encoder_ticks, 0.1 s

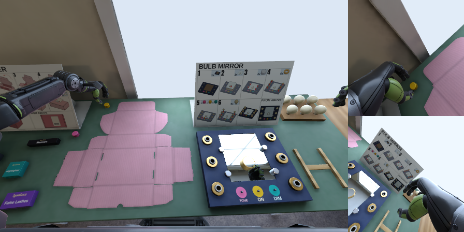R joints 78 106 -63 110 102 -67 -5, 357 -483 304, -1 1 -100, 98 19 -1, 45, tips 15 17 124, 24 77 125, 6 77 125, -10 40 66, -21 39 59. L joints 74 49 -90 62 80 -38 10, 637 366 69, 0 -1 -100, -99 13 0, 34, tips 15 -22 125, 24 -71 125, 7 -71 125, -10 -40 66, -21 -39 60. Torso joints 427. Base. Head 0 52. Camera 97 -1 610, 62 0 -79, 0 -100 0
2932,3256,1337,3303,3214,1288,1988,45,15,17,124,24,77,125,6,77,125,-10,40,66,-21,39,59,2893,2603,1020,2756,2964,1620,2163,34,15,-22,125,24,-71,125,7,-71,125,-10,-40,66,-21,-39,60,427,0,0,2048,2048,2636

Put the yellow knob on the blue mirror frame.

2931,3256,1336,3304,3214,1288,1988,45,15,17,124,24,77,125,6,77,125,-10,40,66,-21,39,59,2871,2587,1022,2716,2958,1646,2160,34,15,-23,124,24,-71,125,7,-71,125,-10,-40,66,-21,-39,60,427,0,0,2048,2048,2636
